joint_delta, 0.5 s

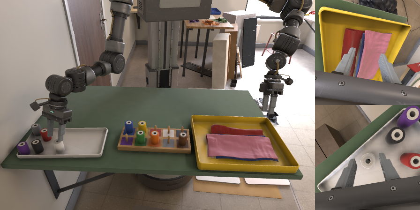R joints 13 12 44 81 2 -77 -4, 448 -640 85, 27 -26 -93, -69 -72 0, 47. L joints 71 40 -104 89 -36 -21 18, 598 252 138, 39 -20 -90, 84 -31 44, 50. Torso joints 945. Base. Camera 1175 -445 664, -79 26 -55, 30 95 1

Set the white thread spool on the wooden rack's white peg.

R502500501451499547500500 B500500500
